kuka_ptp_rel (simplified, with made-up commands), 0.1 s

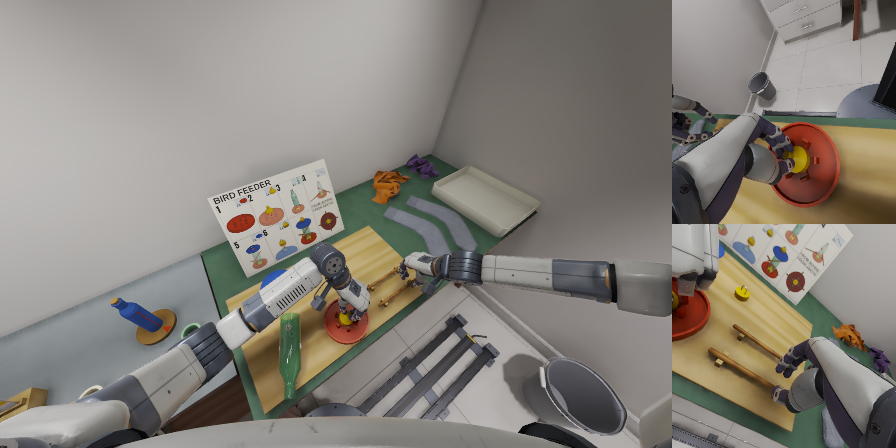R joints 73 61 -114 106 -144 24 -133, 491 -242 79, 0 0 -100, 84 54 0, 20, tips 15 29 124, 24 64 125, 6 64 125, -10 40 66, -22 39 59. L joints 29 10 -53 90 54 -87 -53, 391 -42 63, -1 17 -98, 32 93 16, 5, tips 15 -36 124, 24 -57 125, 6 -56 125, -10 -43 56, -22 -42 51. Torso joints 799. Base. Head -1 47. Camera 130 -1 731, 68 -1 -73, -1 -100 0

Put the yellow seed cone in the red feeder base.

R: GRIP(19.4)
L: PTP_REL {A1 -0.17, A2 0.04, A3 0.09, A4 -0.20, A5 0.11, A6 0.46, A7 -0.43}
L: GRIP(0.0)
